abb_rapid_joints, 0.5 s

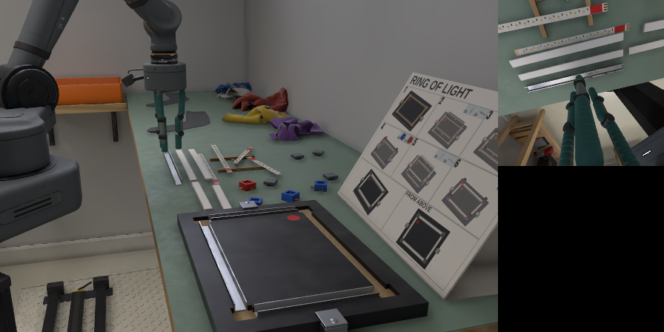R joints -40 56 20 111 -16 57 -16, 498 7 69, 0 0 -100, -26 -97 0, 33. Torso joints 716. Base. Camera -425 -749 381, 83 47 -30, 50 -87 0
MoveAbsJ [-40.1,56.3,20.2,110.9,-15.5,57.1,-16.3], vmax, fine, tool0;
g_MoveTo 32.7;
Set_torso [716.2];
Set_base [0.0,0.0,0.0];

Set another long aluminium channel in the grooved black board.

MoveAbsJ [-41.3,55.9,24.6,110.8,-13.4,51.5,-13.2], vmax, fine, tool0;
